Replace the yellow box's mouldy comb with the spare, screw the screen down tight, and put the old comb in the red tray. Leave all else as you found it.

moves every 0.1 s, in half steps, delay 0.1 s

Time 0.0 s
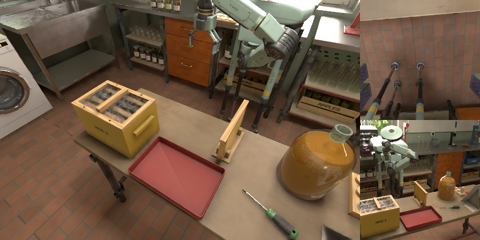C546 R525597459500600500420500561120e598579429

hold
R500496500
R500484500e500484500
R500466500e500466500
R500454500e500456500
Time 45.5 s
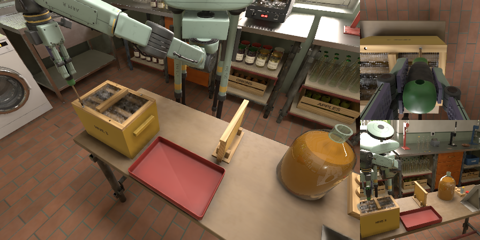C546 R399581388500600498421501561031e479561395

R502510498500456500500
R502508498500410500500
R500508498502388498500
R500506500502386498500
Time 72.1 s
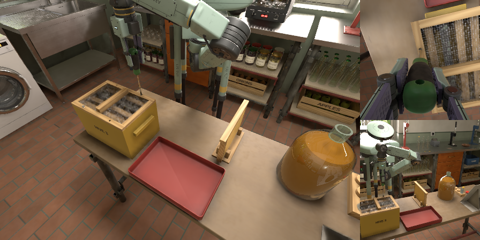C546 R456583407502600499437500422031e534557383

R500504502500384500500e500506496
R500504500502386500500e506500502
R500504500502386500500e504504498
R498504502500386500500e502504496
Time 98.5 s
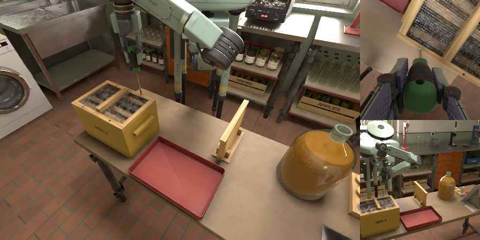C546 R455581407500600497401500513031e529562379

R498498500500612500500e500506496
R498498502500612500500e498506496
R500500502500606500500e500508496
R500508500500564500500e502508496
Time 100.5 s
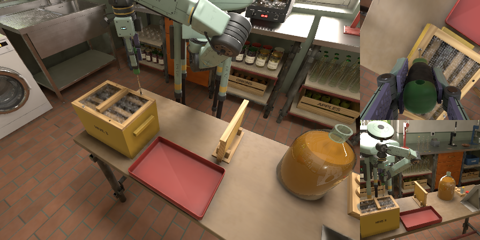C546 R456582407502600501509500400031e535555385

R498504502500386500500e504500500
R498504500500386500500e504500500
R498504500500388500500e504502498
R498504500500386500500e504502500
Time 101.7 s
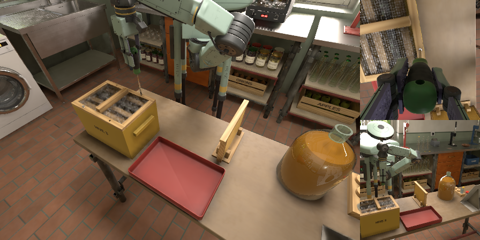C546 R455582407498600502566500575030e537555385

hold
R500494498
R502486498e494504496
R512488493498498498500
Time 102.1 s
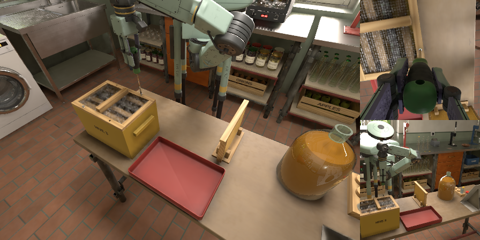C546 R455581407498600502565500576030e537554386

R525496486496498496500
R546500475495500492500
R566504464493498488500
R577512457491498487500
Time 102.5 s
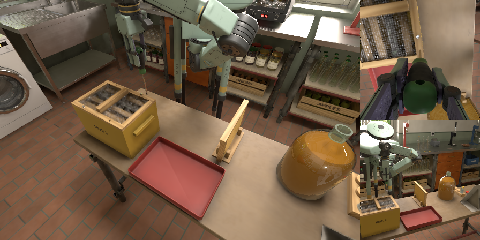C546 R462580403502600499565500576030e540555386

R583522454489498485500
R579538457487498483500e565508516
R572556461487496483500e561510518
R566574466487496483500
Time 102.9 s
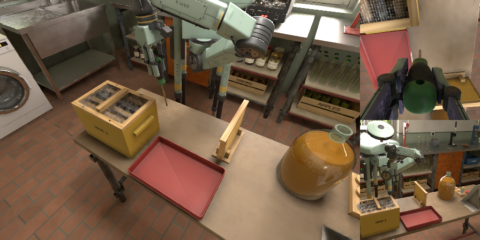C546 R480587393513599490563499578030e554558388

R558582468489498483500
R556586468489498483500
R556588468487498485500e543516515
R556586470487498485500e546502525
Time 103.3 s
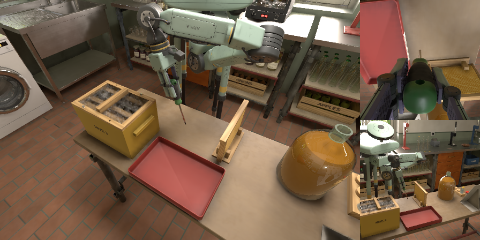C546 R493606386526595482561498579030e564564389

R556584470487496485500e535504520
R552582471487496487500e529516508
R548580475489498489500
R535572482493500492500
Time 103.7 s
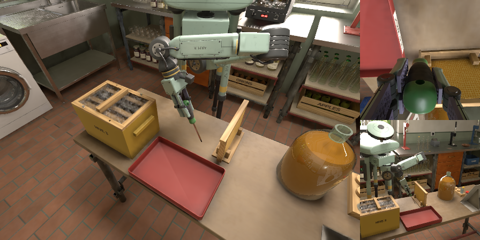C546 R505625380537589474559499581030e572566393

R519564491496500496500
R498556502502500504500
R481548515507500510500
R469544522511500515500
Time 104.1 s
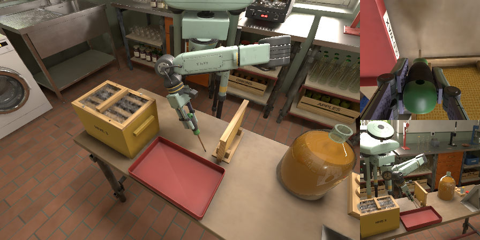C546 R508638378538589473559499581031e575571392

R464552526518500523500e513556481
R464556524520500527500
R468558524518500527500
R473558520516500525500
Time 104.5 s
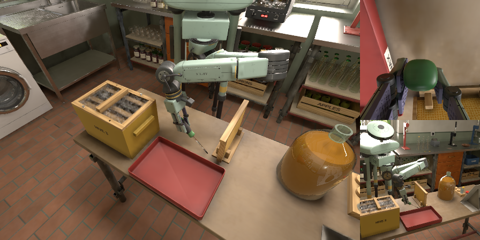C546 R500650384524596483559499581031e575580387

R477558516516500523500
R483554511515500521500
R487548509513500519500
R490542507511500517500
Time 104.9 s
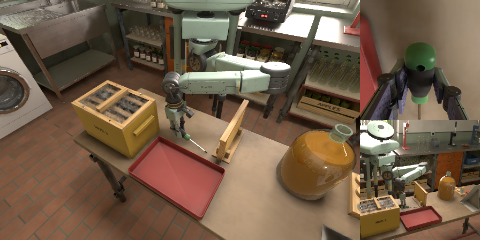C546 R496660387511599492559500581031e580592387

R494534504511500513500
R496526504509500511500
R498516502
hold
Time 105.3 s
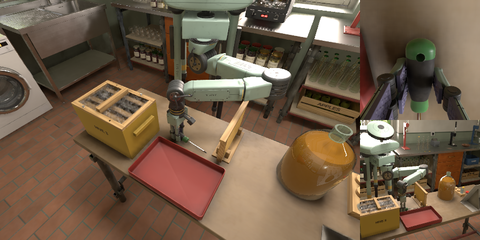C546 R495668388502600499559500581031e584600389

R498504500504500504500
hold
hold
R498504502502500502521
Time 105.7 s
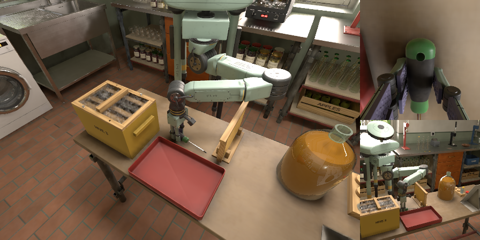C546 R495668388501600500559500581030e584600389

hold
hold
R502502500500500502500
R502500500
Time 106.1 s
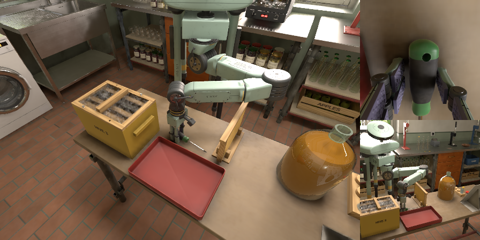C546 R495669388501600500559500581045e584601389

hold
hold
hold
R500492500
R500482500
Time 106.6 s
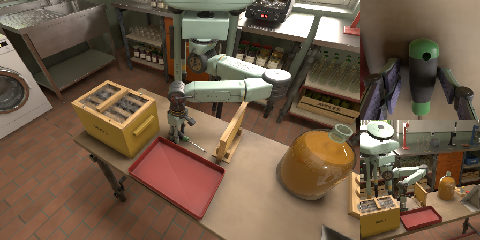C546 R495669388500600500559500581052e585601390

R500470498
R500462498e500488502
R498464500500504500500
R494466500500510500528
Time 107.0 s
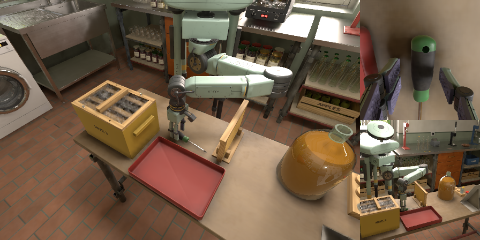C546 R495662388500600500559500580052e585599390

R490452499500518500500
R486430499500526500500
R484412499500532500500
R482402499502536500500e475468488
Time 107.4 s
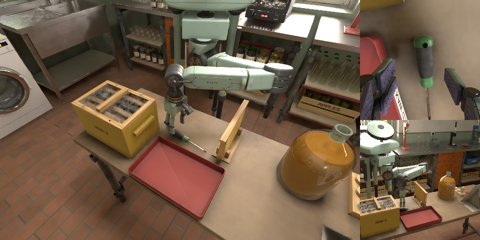C546 R492649388500600500571500570068e583594389

R480398499502540500500e469470484
R478396499500540500500e467462486
R474404500500540500500e466436498
R464414498500540498500e458434495
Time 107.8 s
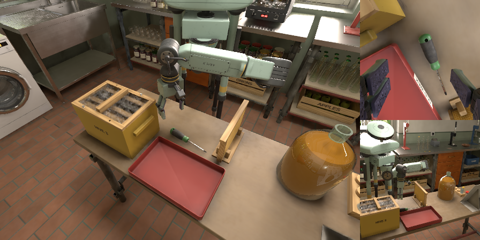C546 R488627388499600500589501546080e578586387

R446434498500538498500
R428454497502538500500
R411470494500540500500
R399476495500540500500
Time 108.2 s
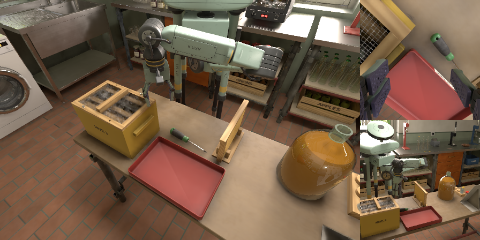C546 R475613387500600500598500518080e565576383

R396476497500538500500
R396470497500540502500e390490475
R397468495498540502500e393494483
R399468495498538502500e393494491
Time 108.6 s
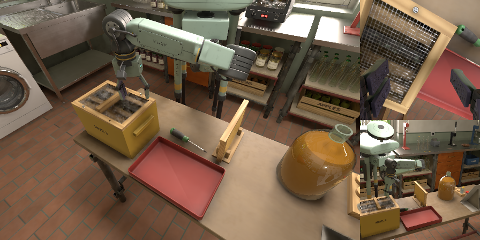C546 R452607386501600501599499487080e541572376

R400468497498538502500
R397468495498538502500
R406472496498536502500
R422476495498530502500
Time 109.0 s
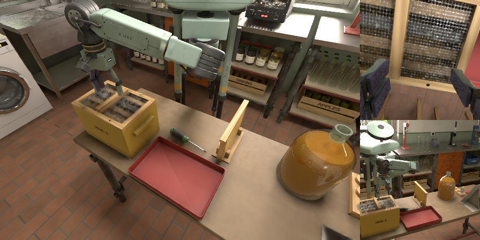C546 R430600385501600501592500460080e517570375

R444482498498522502500
R466490496498512500500
R484496497500506500500
hold
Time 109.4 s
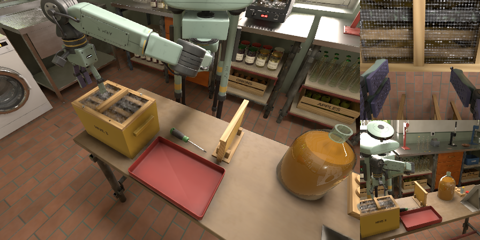C546 R419596385501600500585499447080e503569379

R500500500
hold
hold
hold
R504508506
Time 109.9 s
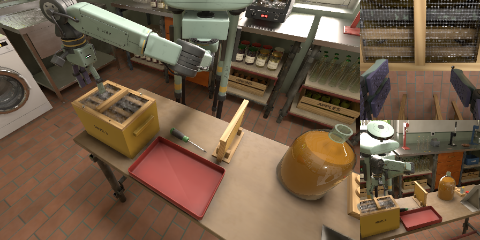C546 R419596385500600500585500447080e503569379

R509518515500500500464
R516532527
R522544537
R527554540500498500500
